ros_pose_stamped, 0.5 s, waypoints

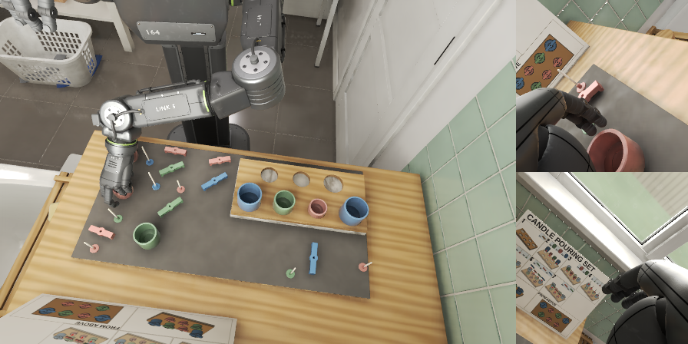R 492 -27 508, 10 -5 -99, 97 -23 11, 81, tips 13 -10 103, 18 89 104, 3 90 105, -11 90 102, -24 88 86. L 495 -126 38, 0 0 -100, -94 34 0, 69, tips 13 2 104, 20 -80 105, 5 -80 105, -8 -33 55, -18 -33 50. Base. Camera 822 157 713, -48 7 -87, 3 100 6
right_pose: {position: {x: 0.4919, y: -0.0266, z: 0.5078}, orientation: {x: 0.785, y: 0.616, z: 0.023, w: 0.053}}
right_gripper: {position: 0.0806}
right_thumb: {thumb_x: 0.0126, thumb_y: -0.0103, thumb_z: 0.1033}
right_index: {index_x: 0.0177, index_y: 0.0890, index_z: 0.1043}
right_middle: {middle_x: 0.0033, middle_y: 0.0895, middle_z: 0.1053}
right_ring: {ring_x: -0.0105, ring_y: 0.0899, ring_z: 0.1022}
right_little: {little_x: -0.0237, little_y: 0.0879, little_z: 0.0857}
left_pose: {position: {x: 0.4947, y: -0.1263, z: 0.0385}, orientation: {x: -0.575, y: 0.818, z: 0.000, w: 0.002}}
left_gripper: {position: 0.0691}
left_thumb: {thumb_x: 0.0130, thumb_y: 0.0016, thumb_z: 0.1044}
left_index: {index_x: 0.0197, index_y: -0.0800, index_z: 0.1055}
left_middle: {middle_x: 0.0049, middle_y: -0.0803, middle_z: 0.1051}
left_ring: {ring_x: -0.0081, ring_y: -0.0333, ring_z: 0.0549}
left_little: {little_x: -0.0175, little_y: -0.0328, little_z: 0.0496}
base: {forward: 0.0000, left: 0.0000, turn_left: 0.000}

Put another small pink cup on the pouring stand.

right_pose: {position: {x: 0.4920, y: -0.0267, z: 0.5077}, orientation: {x: 0.785, y: 0.616, z: 0.023, w: 0.053}}
left_pose: {position: {x: 0.4947, y: -0.1263, z: 0.0382}, orientation: {x: -0.575, y: 0.818, z: 0.000, w: 0.002}}
left_gripper: {position: 0.0546}
left_thumb: {thumb_x: 0.0121, thumb_y: -0.0069, thumb_z: 0.1045}
left_index: {index_x: 0.0196, index_y: -0.0730, index_z: 0.1055}
left_middle: {middle_x: 0.0049, middle_y: -0.0717, middle_z: 0.1051}
left_ring: {ring_x: -0.0081, ring_y: -0.0333, ring_z: 0.0543}
left_little: {little_x: -0.0173, little_y: -0.0328, little_z: 0.0497}
base: {forward: 0.0000, left: 0.0002, turn_left: 0.000}
